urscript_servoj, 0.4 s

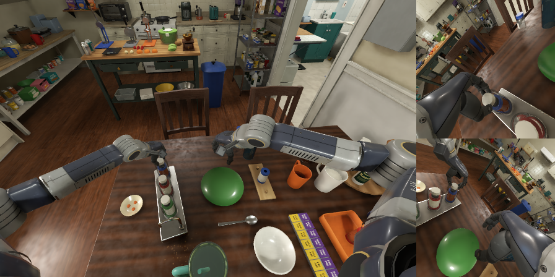R joints 44 82 -92 105 60 -59 38, 501 -87 288, 0 0 -100, 87 50 0, 56, tips 15 11 125, 24 82 126, 6 83 126, -10 40 66, -22 39 60. L joints 48 70 -99 85 50 -47 35, 578 186 179, 0 0 -100, -97 25 0, 24, tips 12 -28 124, 25 -66 125, 8 -68 125, -10 -41 57, -22 -41 52. Torso joints 663. Base. Camera 116 -4 777, 70 -5 -71, -7 -100 0
servoj([0.7675, 1.4335, -1.6099, 1.8378, 1.0489, -1.0282, 0.6548]) # right
rq_move(106) # right
set_thumb([0.015, 0.011, 0.125]) # right
set_index([0.024, 0.082, 0.126]) # right
set_middle([0.006, 0.083, 0.126]) # right
set_ring([-0.010, 0.040, 0.066]) # right
set_little([-0.022, 0.039, 0.060]) # right
servoj([0.8395, 1.2248, -1.7292, 1.4786, 0.8791, -0.8252, 0.6069]) # left
rq_move(191) # left
set_thumb([0.012, -0.028, 0.124]) # left
set_index([0.025, -0.066, 0.125]) # left
set_middle([0.008, -0.068, 0.125]) # left
set_ring([-0.010, -0.041, 0.057]) # left
set_little([-0.022, -0.041, 0.052]) # left
set_torso([0.663])
set_base([0.000, 0.000, 0.0000])

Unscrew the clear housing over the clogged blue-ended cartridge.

servoj([0.7688, 1.4321, -1.6112, 1.8379, 1.0477, -1.0267, 0.6541]) # right
set_little([-0.021, 0.039, 0.060]) # right
servoj([0.6068, 1.1036, -1.5884, 1.4507, 0.4596, -1.4129, 1.4742]) # left
rq_move(231) # left
set_thumb([0.023, -0.069, 0.104]) # left
set_index([0.021, -0.045, 0.117]) # left
set_middle([0.005, -0.045, 0.115]) # left
set_little([-0.021, -0.041, 0.052]) # left
set_base([0.000, 0.000, 0.0001])
